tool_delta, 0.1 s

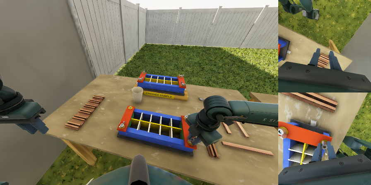R 240 423 197, 0 100 0, 30 0 -95, 18. L -368 317 183, 0 100 -1, -100 0 -2, 30. Base. Head 0 38. Camera 532, 0 62 79, 100 0 0

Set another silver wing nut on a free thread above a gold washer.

R499500503500500500482 L500500500 B500500500
